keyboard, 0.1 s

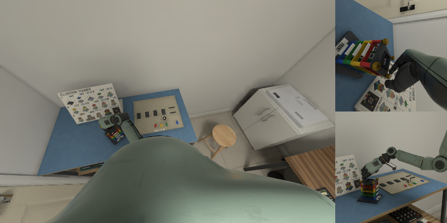R -460 785 407, -34 69 64, -88 1 -48, 11, tips 20 35 148, 21 78 150, 8 52 89, -13 48 80. Base. Camera 941, 0 85 53, 100 0 0

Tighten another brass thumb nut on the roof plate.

> x1 thumb 0 1 0 index 0 -2 0
